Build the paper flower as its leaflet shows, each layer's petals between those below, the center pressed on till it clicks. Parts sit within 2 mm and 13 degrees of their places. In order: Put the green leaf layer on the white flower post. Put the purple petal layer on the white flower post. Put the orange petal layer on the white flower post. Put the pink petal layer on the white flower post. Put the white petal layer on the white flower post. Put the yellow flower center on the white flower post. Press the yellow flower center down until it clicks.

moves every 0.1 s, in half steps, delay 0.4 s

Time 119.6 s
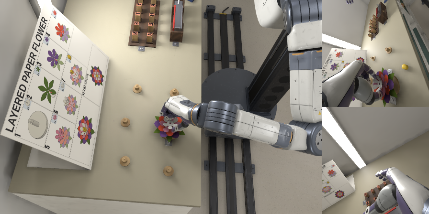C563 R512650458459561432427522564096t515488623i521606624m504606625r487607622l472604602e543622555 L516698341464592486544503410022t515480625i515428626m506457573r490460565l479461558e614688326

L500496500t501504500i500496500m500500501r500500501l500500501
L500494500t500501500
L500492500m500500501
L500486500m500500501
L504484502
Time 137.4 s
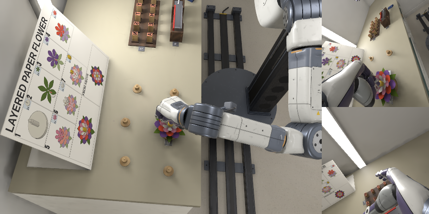C563 R512650458459561432427522564096t515488623i521606624m504606625r487607622l472604602e543622555 L516697340484598492545500411000t521456580i518453624m507457575r490460566l478462559e606679320

L499510498
L500506500
L498502501
L498498501i499498501
L500490503
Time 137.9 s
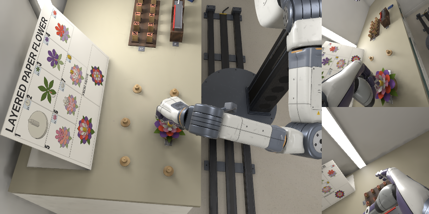C563 R512650458459561432427522564096t515488623i521606624m504606625r487607622l472604602e543622555 L516697339484598492545501411000t521456580i517453624m507457575r490460566l478462559e606679320

L500480503
L502464503500500503500i499500500
L508450504497500507500i500501500
L517444510494500512500
L529446516492500516500
L537456520493500517500
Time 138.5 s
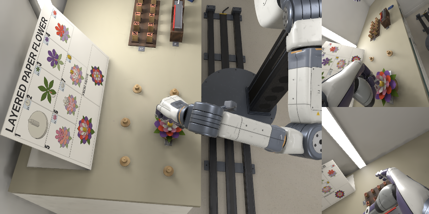C563 R512650458459561432427522564096t515488623i521606624m504606625r487607622l472604602e543622555 L516695340484598492545500411000t521456580i517451625m507457575r490460566l478462559e606678319

L538466522494500516500
L531478520495500511500
L522486514
L513492508500500503500
L506496505
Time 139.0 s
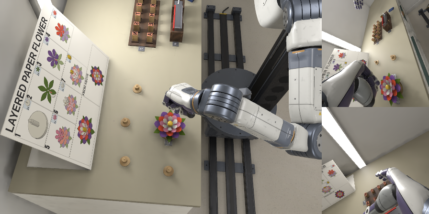C563 R512650458459561432427522564096t515488623i521606624m504606625r487607622l472604602e543622555 L521682343474596487545501411000t521456580i517452625m507457575r490460566l478462559e608680320

hold
L500500500
hold
hold
Lt500500508i499492502m499500504r500500501
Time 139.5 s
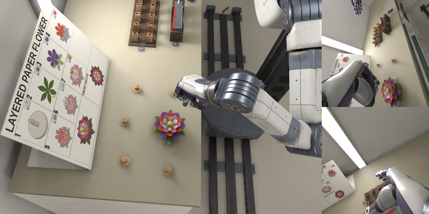C563 R512650458459561432427522564096t515488623i521606624m504606625r487607622l472604602e543622555 L525679346468594485545501411000t521456580i517452625m507457575r490460566l478462559e610684323

Lt498509529i499473504m499498520r500502513l500501506
Lt496533542i501457502m498471543r498489539l500499527
Lt495551532i503459499m498445543r496453553l497475546
Lt497544513i505469495m499449525r496436538l493445538
Lt498526499m500468506r500454514l494438512
Lm500485500r501476499l498464497
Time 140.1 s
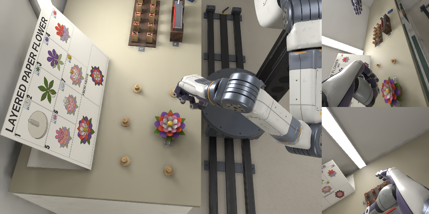C563 R512650458459561432427522564096t515488623i521606624m504606625r487607622l472604602e543622555 L525679346469594486545501411000t520459601i516433628m506456590r490462575l478463564e610684323

Lm500492500r501490498l501486495
Ll501494497
hold
Lr500499500
hold
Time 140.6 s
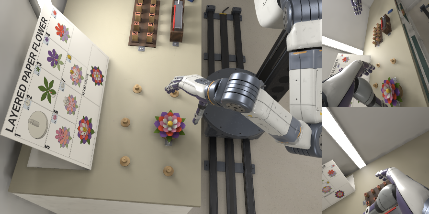C563 R512650458459561432427522564096t515488623i521606624m504606625r487607622l472604602e543622555 L525679346469594486545501411096t515511623i521394624m504396625r488398623l471400605e610684323

hold
hold
hold
hold
hold
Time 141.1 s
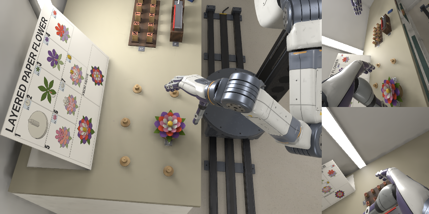C563 R512650458459561432427522564096t515488623i521606624m504606625r487607622l472604602e543622555 L525679346469594486545501411096t515512623i521394624m504394625r488393622l472396602e610684323

hold
hold
hold
hold
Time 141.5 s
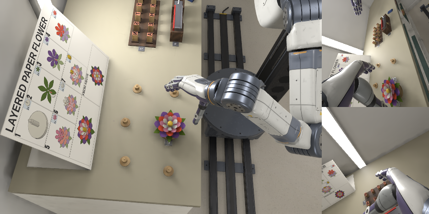C563 R512650458459561432427522564096t515488623i521606624m504606625r487607622l472604602e543622555 L525679346469594486545501411096t515512623i521394624m504394625r488393622l472396602e610684323

hold
hold
hold
hold
hold
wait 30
done
